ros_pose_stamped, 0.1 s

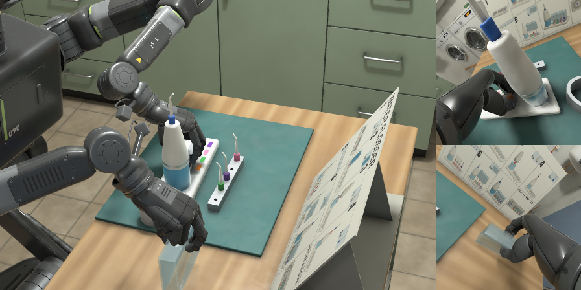R 603 -180 108, 0 0 -100, 98 19 0, 28, tips 15 24 124, 24 67 126, 6 67 125, -10 43 56, -22 42 51. L 456 91 55, 16 -5 -99, -88 -47 -12, 20, tips 15 -30 124, 23 -64 125, 6 -65 125, -10 -39 64, -21 -40 57. Base. Camera 1083 -901 954, -39 70 -60, 89 45 -4
right_pose: {position: {x: 0.6027, y: -0.1801, z: 0.1080}, orientation: {x: 0.636, y: 0.771, z: 0.001, w: 0.001}}
right_gripper: {position: 0.0282}
right_thumb: {thumb_x: 0.0151, thumb_y: 0.0238, thumb_z: 0.1242}
right_index: {index_x: 0.0237, index_y: 0.0670, index_z: 0.1257}
right_middle: {middle_x: 0.0059, middle_y: 0.0669, middle_z: 0.1252}
right_ring: {ring_x: -0.0101, ring_y: 0.0433, ring_z: 0.0556}
right_little: {little_x: -0.0221, little_y: 0.0422, little_z: 0.0506}
left_pose: {position: {x: 0.4558, y: 0.0912, z: 0.0547}, orientation: {x: -0.853, y: 0.515, z: -0.082, w: 0.022}}
left_gripper: {position: 0.0196}
left_thumb: {thumb_x: 0.0154, thumb_y: -0.0297, thumb_z: 0.1245}
left_index: {index_x: 0.0235, index_y: -0.0641, index_z: 0.1252}
left_middle: {middle_x: 0.0062, middle_y: -0.0645, middle_z: 0.1253}
left_ring: {ring_x: -0.0097, ring_y: -0.0394, ring_z: 0.0638}
left_little: {little_x: -0.0213, little_y: -0.0396, little_z: 0.0568}
base: {forward: 0.0000, left: 0.0000, turn_left: 0.000}

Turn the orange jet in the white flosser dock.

right_pose: {position: {x: 0.6027, y: -0.1796, z: 0.1081}, orientation: {x: 0.636, y: 0.771, z: 0.001, w: 0.002}}
right_gripper: {position: 0.0132}
right_thumb: {thumb_x: 0.0159, thumb_y: 0.0388, thumb_z: 0.1204}
right_index: {index_x: 0.0221, index_y: 0.0597, index_z: 0.1241}
right_middle: {middle_x: 0.0057, middle_y: 0.0598, middle_z: 0.1226}
right_ring: {ring_x: -0.0104, ring_y: 0.0427, ring_z: 0.0556}
right_little: {little_x: -0.0217, little_y: 0.0422, little_z: 0.0506}
left_pose: {position: {x: 0.4553, y: 0.0923, z: 0.0552}, orientation: {x: -0.815, y: 0.572, z: -0.091, w: 0.001}}
left_gripper: {position: 0.0195}
left_thumb: {thumb_x: 0.0156, thumb_y: -0.0299, thumb_z: 0.1245}
left_index: {index_x: 0.0234, index_y: -0.0641, index_z: 0.1252}
left_middle: {middle_x: 0.0057, middle_y: -0.0653, middle_z: 0.1254}
left_ring: {ring_x: -0.0097, ring_y: -0.0393, ring_z: 0.0655}
left_little: {little_x: -0.0214, little_y: -0.0396, little_z: 0.0586}
base: {forward: 0.0001, left: 0.0001, turn_left: -0.001}
